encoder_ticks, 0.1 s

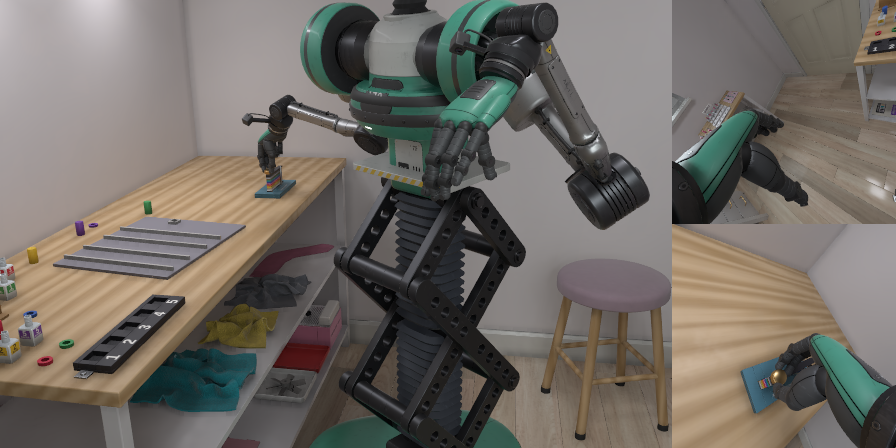R joints -36 10 86 97 24 -67 28, -90 -729 84, 0 0 -100, -20 -98 0, 17, tips 14 31 123, 24 64 125, 6 63 125, -10 40 58, -21 40 53. L joints -4 44 50 138 65 -109 9, 321 405 333, 0 0 -100, -100 0 0, 96, tips 15 12 123, 21 -106 124, 4 -106 125, -13 -107 122, -28 -104 102. Torso joints 298. Base. Camera 1012 1027 576, -58 -75 -31, -79 62 -4
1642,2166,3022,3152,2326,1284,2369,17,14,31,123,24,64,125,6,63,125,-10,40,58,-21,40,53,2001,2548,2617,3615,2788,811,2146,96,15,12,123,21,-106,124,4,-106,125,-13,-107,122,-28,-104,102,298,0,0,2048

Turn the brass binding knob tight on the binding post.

1660,2176,3011,3158,2249,1239,2479,15,14,31,124,24,64,125,6,63,125,-10,40,57,-21,40,53,2003,2548,2620,3615,2791,808,2147,96,15,12,123,21,-106,124,4,-106,125,-13,-107,122,-28,-104,102,297,0,0,2048
